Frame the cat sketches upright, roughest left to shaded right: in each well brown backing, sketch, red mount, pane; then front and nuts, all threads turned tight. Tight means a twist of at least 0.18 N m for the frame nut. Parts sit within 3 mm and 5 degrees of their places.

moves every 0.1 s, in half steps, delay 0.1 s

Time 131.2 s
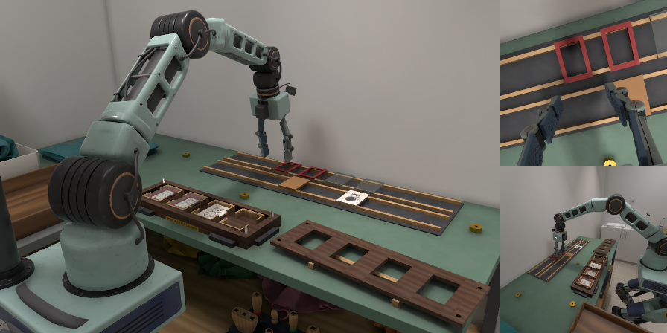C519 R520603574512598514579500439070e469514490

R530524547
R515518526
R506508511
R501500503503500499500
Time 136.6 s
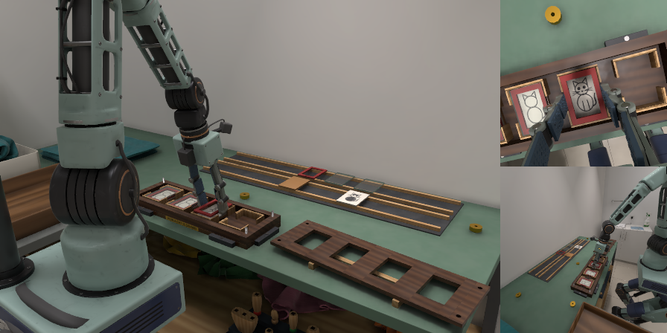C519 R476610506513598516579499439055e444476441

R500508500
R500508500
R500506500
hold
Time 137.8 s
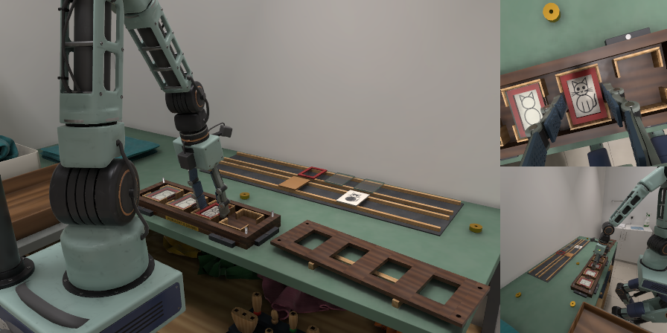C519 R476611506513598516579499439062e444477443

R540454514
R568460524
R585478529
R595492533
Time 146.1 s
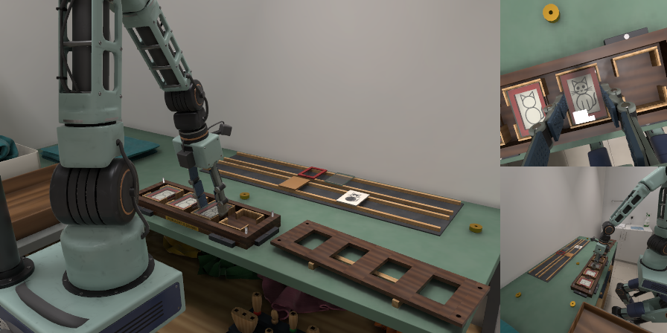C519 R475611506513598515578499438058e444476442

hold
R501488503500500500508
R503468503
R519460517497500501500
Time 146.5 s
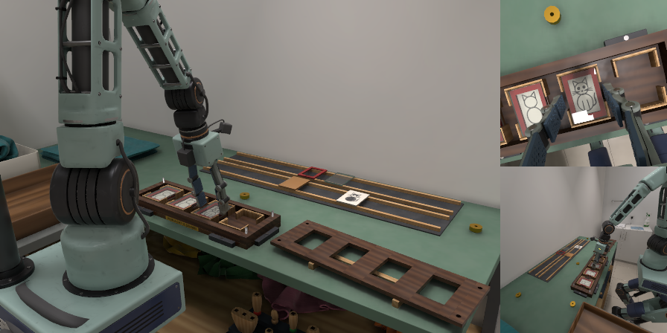C519 R476609506513598515578499438066e444476441

R547462539497500503500
R570474560494500504500
R581486566494500504500
R580498568494498504500
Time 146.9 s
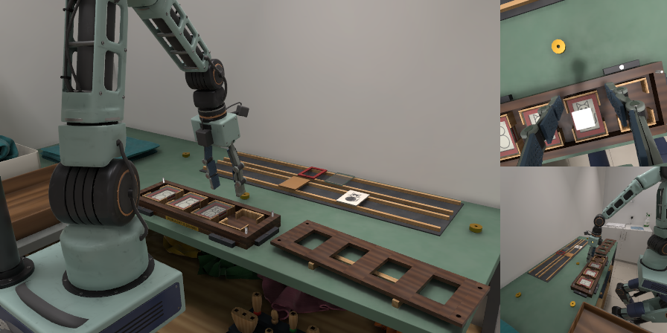C519 R485602514511599513578499438070e446477445

R580500568493500506500
R580500568493500506500
R582500569493500506500
R582502569495500507500
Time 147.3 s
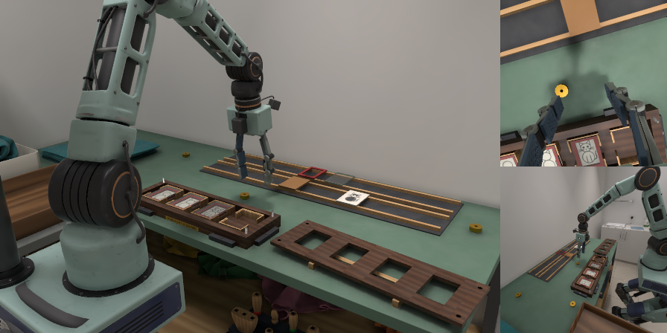C519 R505602531506600506579499438070e456486463

R582504569496500505500
R580506568497500503500
R576512567497500503500
R564518555497500501500
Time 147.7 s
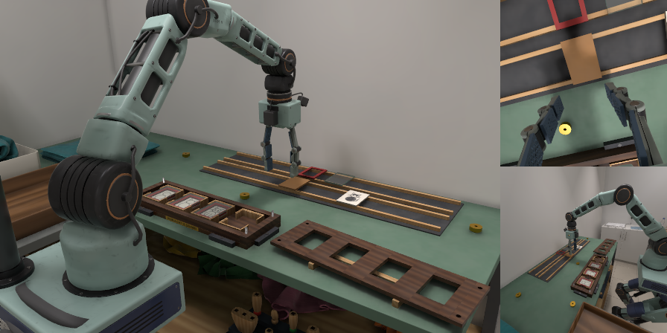C519 R522603546501600501579500438070e469501478

R543524537500500500500
R522518520
hold
hold
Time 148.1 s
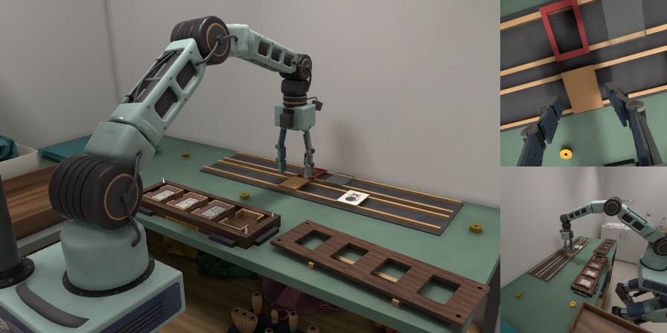C519 R530608552500600500579500438070e477514486

hold
hold
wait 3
R502498501
hold
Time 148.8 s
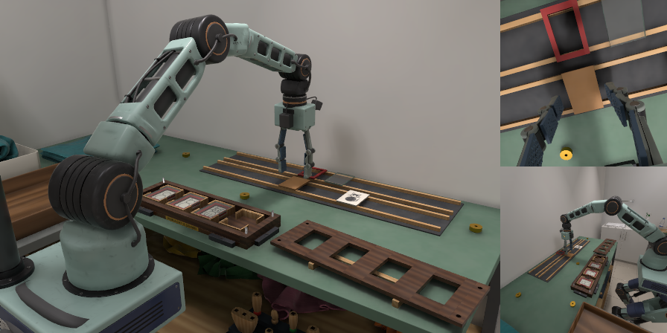C519 R530607552500600500579500438070e477514486

hold
hold
R497518501497500501500
R497534501
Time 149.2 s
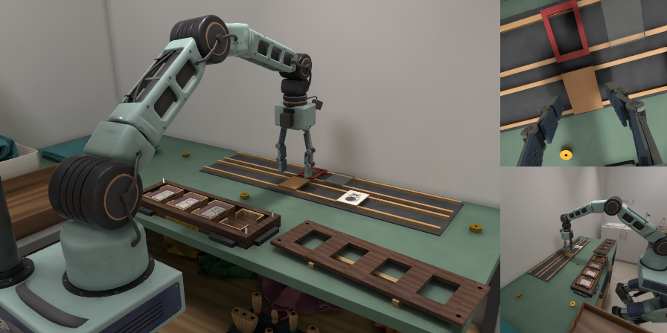C519 R531607553500600500579500438070e477514486

R497534501497500501500
R498522499
R500514500
R500510500
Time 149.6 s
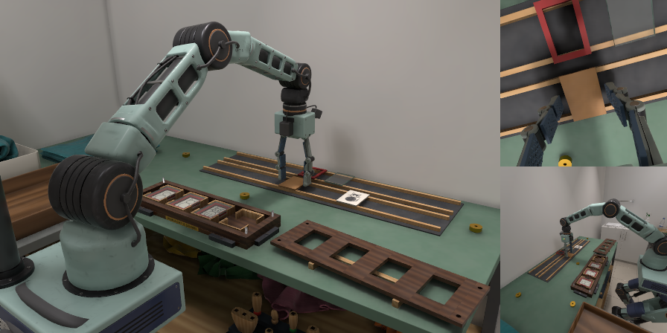C519 R530614553500600498579499438070e478517488

hold
hold
R500500500500500500480
hold
hold
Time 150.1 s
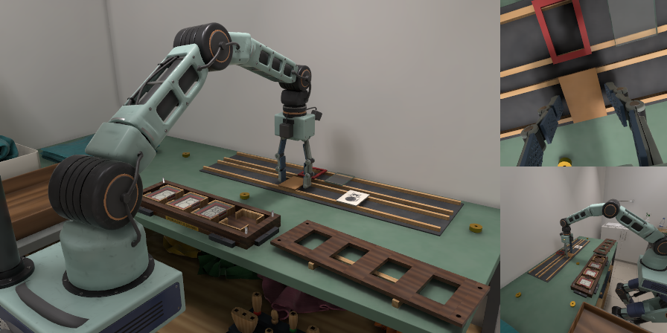C519 R530615553500600498579499438070e478518488

hold
hold
hold
R500496500500500500492
R499478497
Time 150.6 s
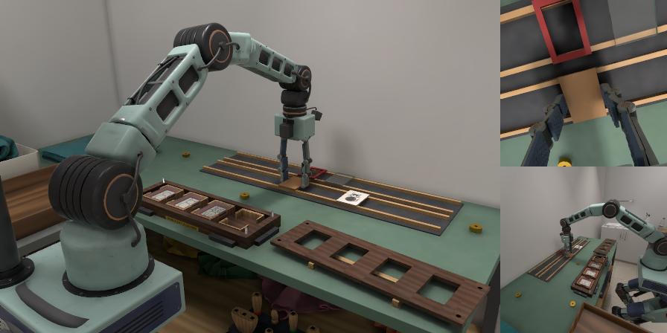C519 R530615553500600498579499438055e478518488

R496458490e485476489
R480448465
R463450439
R452462419
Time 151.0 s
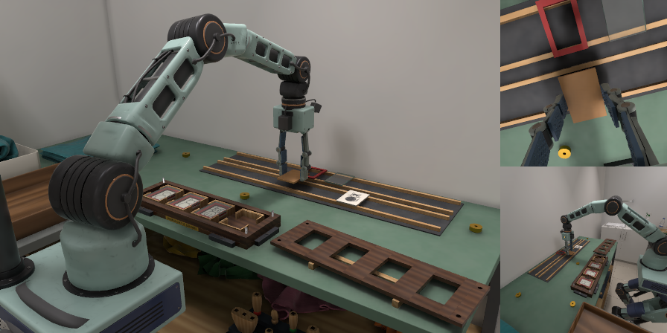C519 R528607549500600499579499438055e475511485

R446478412500500500500
R446490410
R445496408
R444500407
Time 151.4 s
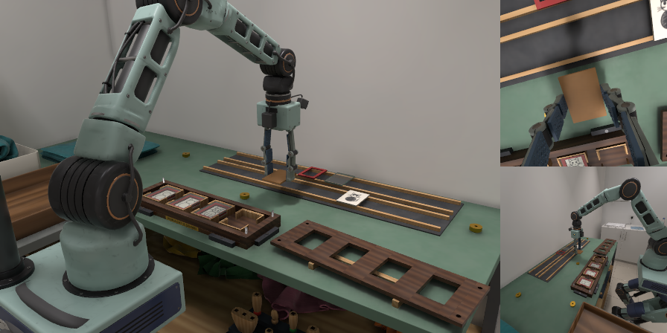C519 R517601531501600500579500438055e465493471

R445500410
R445500408
R445500408
R448508413500500500500
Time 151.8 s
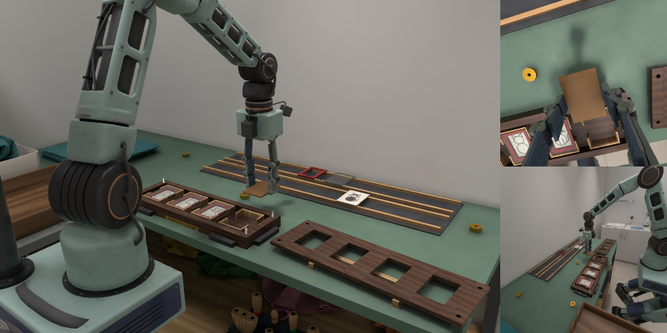C519 R506601513500600500579500438055e457482455

R453516422
R470526448
R487532475
R496524494
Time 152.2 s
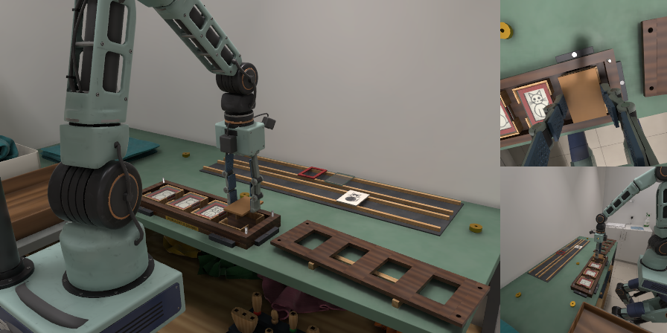C519 R494605494501600501579500438055e451477443

hold
hold
hold
hold
R500504500497500501500
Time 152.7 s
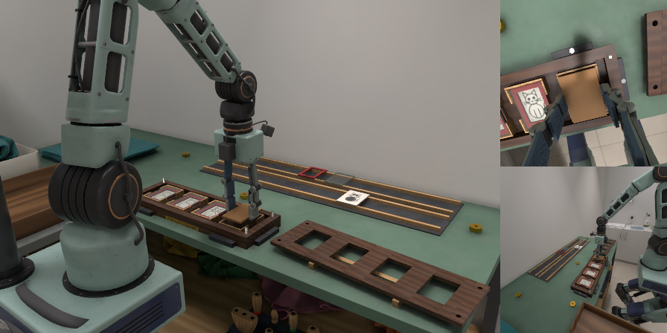C519 R494608493500600500579500438055e452478444

R498508499
R498512499
R498510499
R500510500
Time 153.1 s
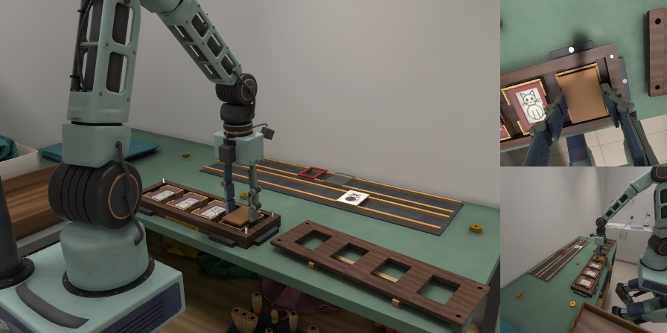C519 R494610493500600499579499438055e452478446

R500510500
R500512500
R500512500
R500510500
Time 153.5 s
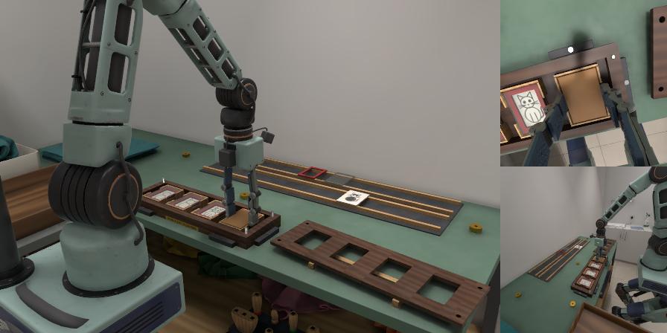C519 R494612493500600499579499438055e453479447

R499510502
R499510502
R500510500
hold
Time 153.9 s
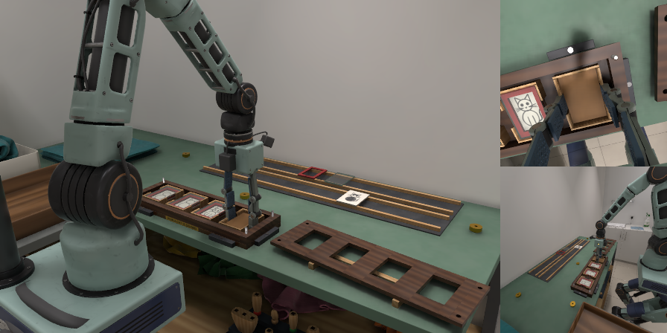C519 R494614493500600499579499438055e454480449

R500502500
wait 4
R500502500
hold
hold
R500502500498500499510
R500502500498500499507
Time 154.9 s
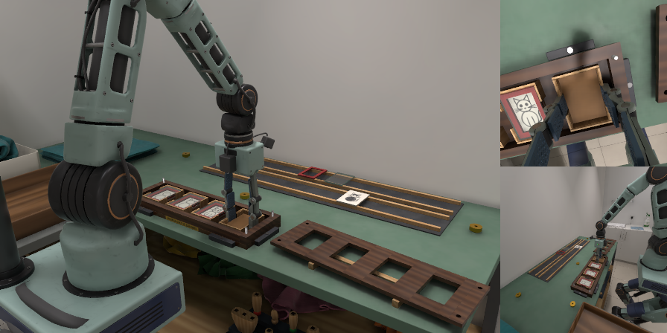C519 R494615493500600499579500438055e454480450

hold
hold
R500490500
R500470500
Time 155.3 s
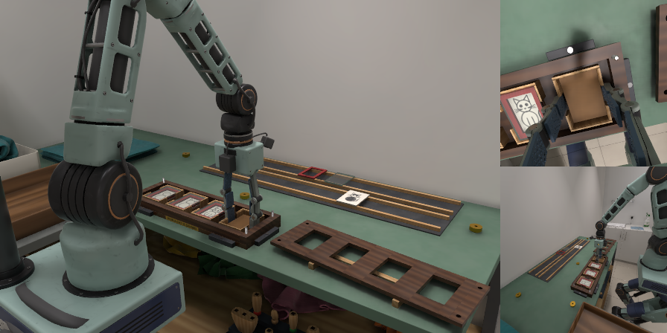C519 R494615493500600499579499438062e454480450

R513452505500500500508
R539444516
R565454527
R582474537
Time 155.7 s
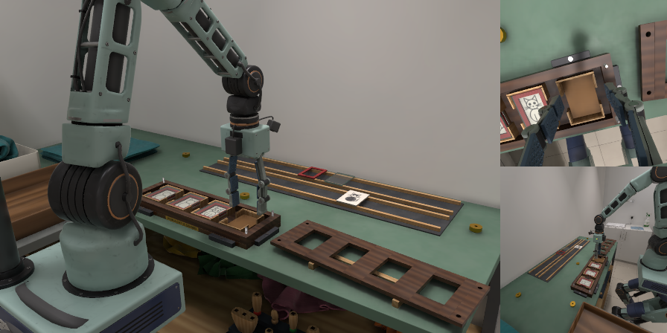C519 R499604496500600499579499438070e453479446

R593492541500500500500
R597500543
R597500543503500499500
R595500542e548540551
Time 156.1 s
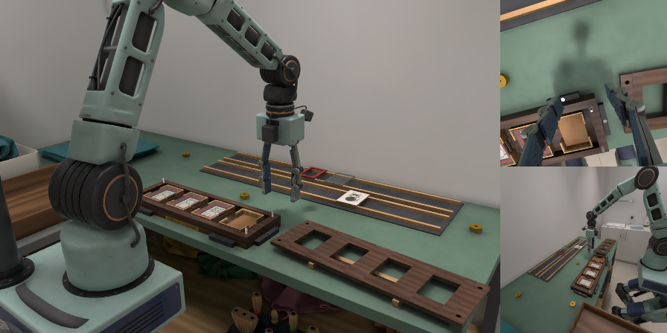C519 R520602505499600498579500438070e462484456

R595500542
R595502542
R598502541
R595504542
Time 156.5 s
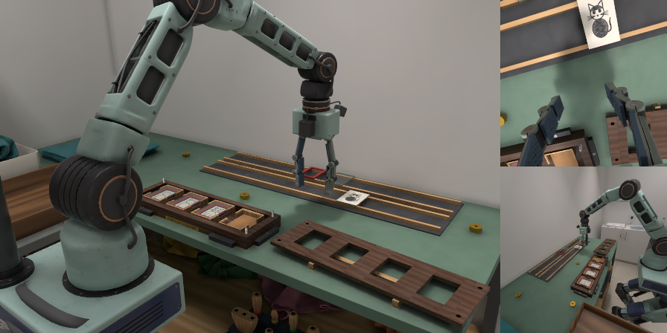C519 R541602514499600499579500438070e475495467

R591508542503500497500
R590514540
R573518533
R547524522
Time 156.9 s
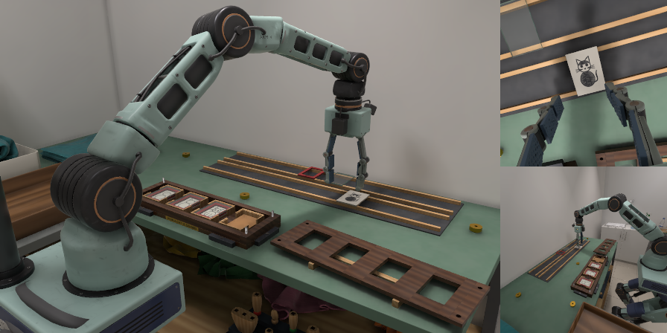C519 R561605522499600499579500438070e489510474

R523520512
R509508504
R503500503
hold
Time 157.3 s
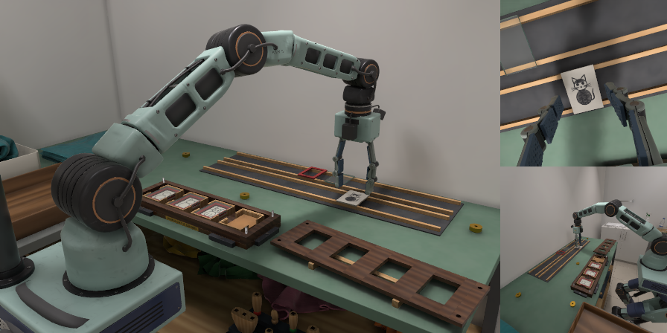C519 R565608525500600500579500439070e495518476

hold
R500514500
R499528502497500501500
R499532502
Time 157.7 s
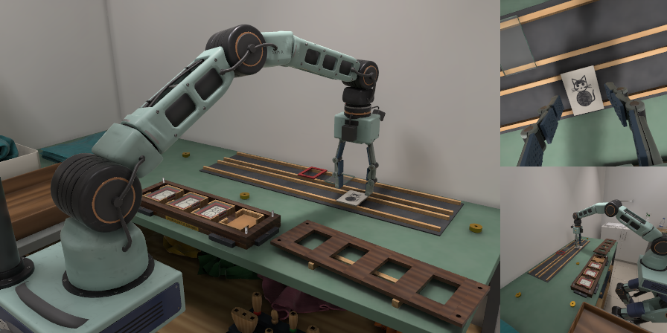C519 R565610525500600500579500438070e495519476

R500524500
R500514500
R500508500
hold
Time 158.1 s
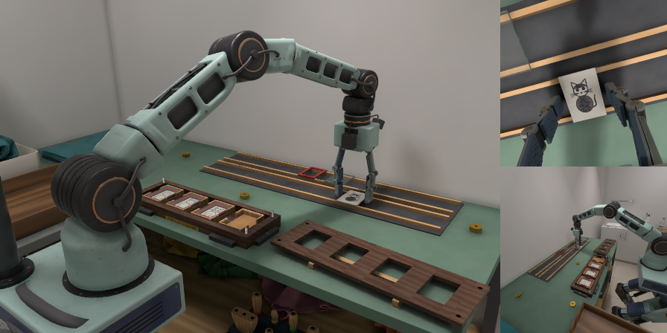C519 R565614525500600499579500438070e496521477

hold
R500500500500500500480
hold
hold
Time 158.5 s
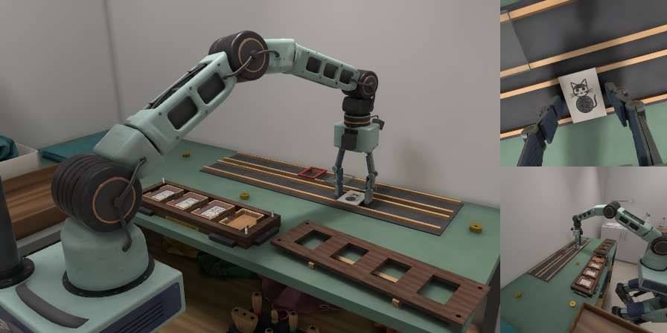C519 R565615525500600499579500438070e496521477

hold
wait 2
R500496500500500500492
R498480499
R491462496
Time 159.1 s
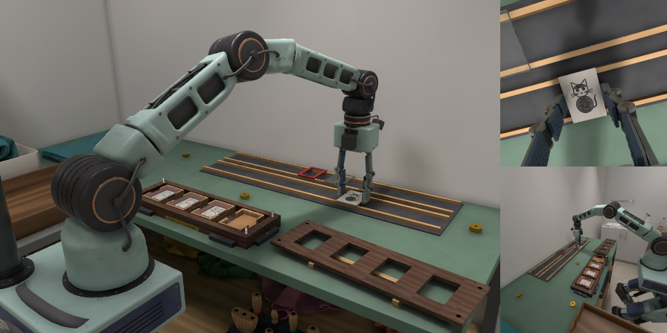C519 R565614525500600499579500438055e496521477

R465450485
R438450472
R418462463
R410478460
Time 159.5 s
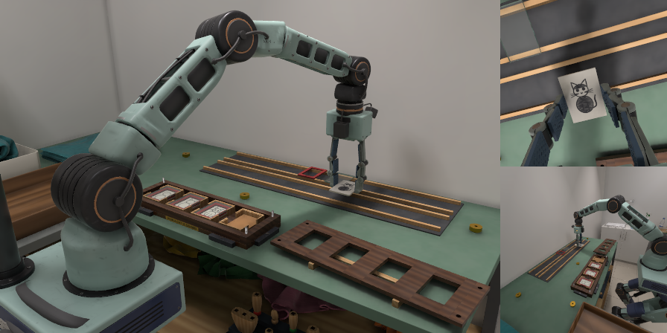C519 R560606523500600499579500438055e489510474

R405490458
R403496457499500502500
R405498458
R406500456
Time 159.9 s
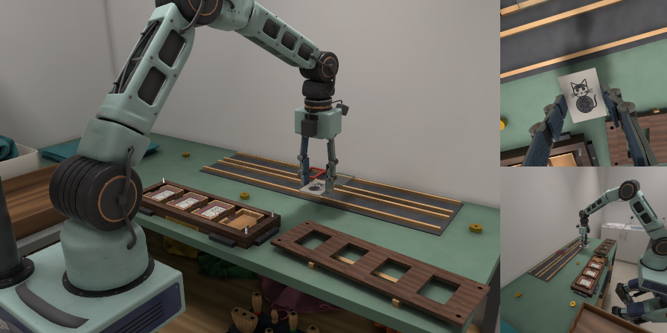C519 R538602513501600500579499438055e474493465

R405500458499500502500
R405500458
R405500458
R407502459
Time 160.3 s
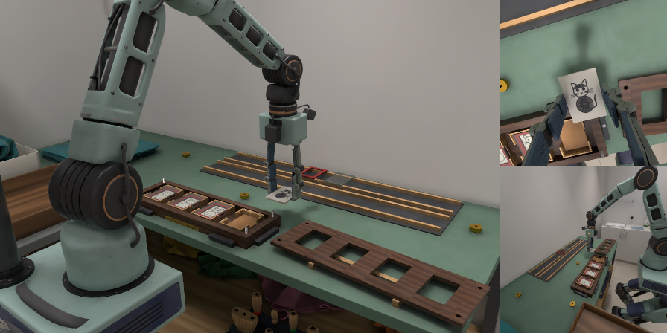C519 R516602503501600500579500439055e461483455

R410508460
R418516463
R447526476
R476532490500500500500
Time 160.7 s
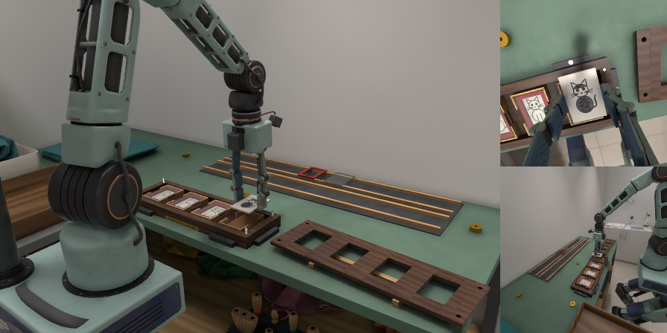C519 R497604495501600500579500439055e452478444

R494522498
R498506499
hold
R500500500
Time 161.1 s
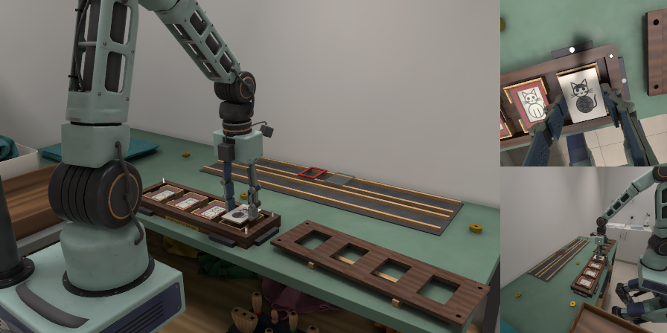C519 R494608493501600500579500439055e452478444

hold
R500504500499500502500
R500508500
R502510501497500501500
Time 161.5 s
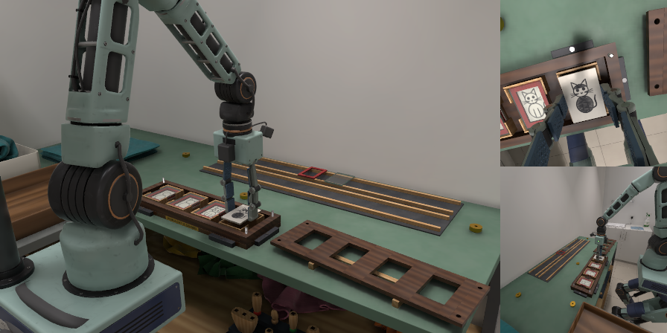C519 R493609493500600500579500438055e452478445

R500510500
R500510500
R500512500
R500512500
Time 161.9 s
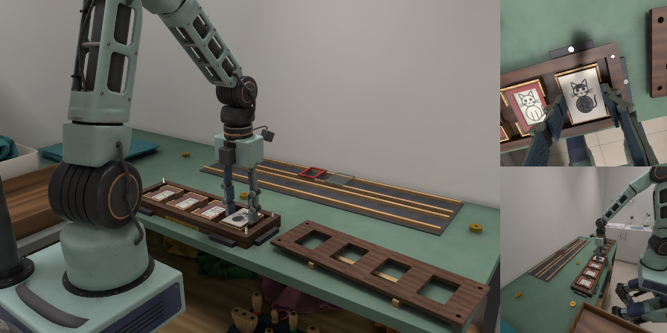C519 R494611493500600499579500438055e453479447

R500510500
R500508500
R500508500
R500506500
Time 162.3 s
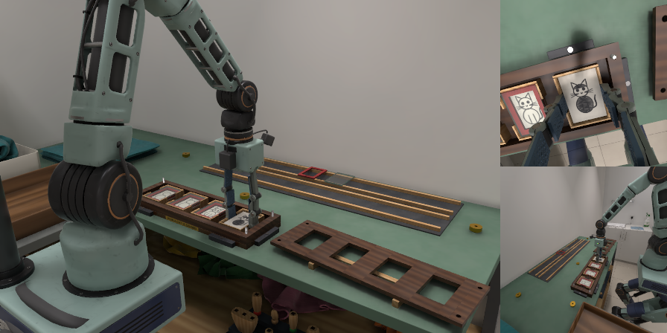C519 R494613493500600499579500438055e454479448

hold
hold
R499500502500500500510
R499500502500500500507
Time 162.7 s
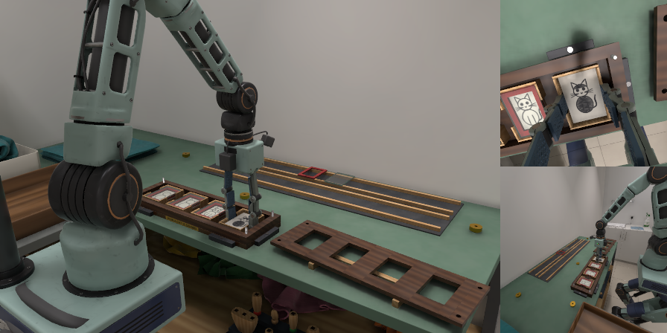C519 R494614493500600499579500438055e454480449

R500500500
hold
R500496500
R500478500
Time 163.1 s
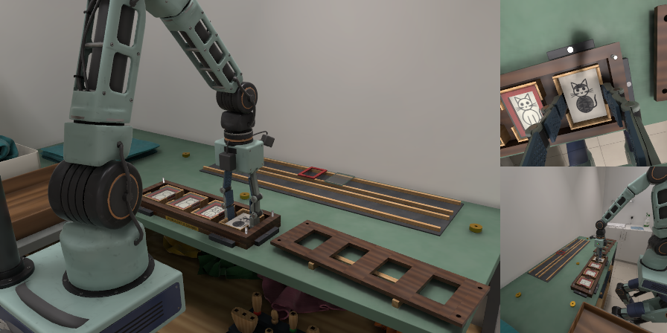C519 R494614493500600499579500439062e454480449

R503460503500500500508
R519450527503500499500
R535452556
R548470577503500499500
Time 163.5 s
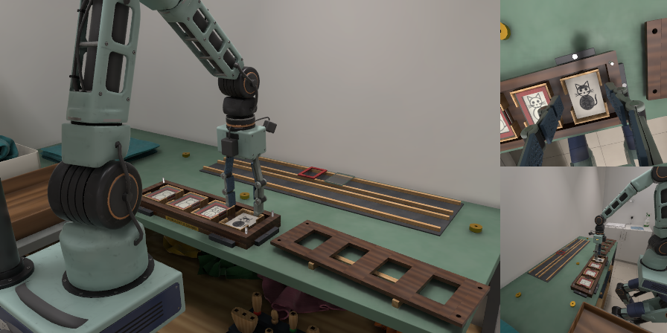C519 R495606496500600500579500439070e453478446

R557488587503500497500e521526563
R558498589504500495500
R558500589506500496500
R558500589509500495500
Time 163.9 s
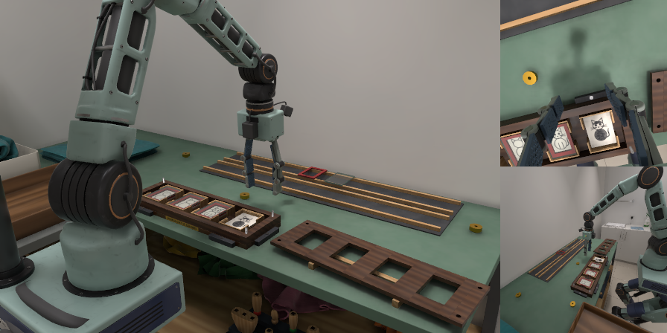C519 R509602516502600502579499439070e457484458

R560500590509500495500
R558500589507500494500
R560502590507500494500
R558502589509500495500
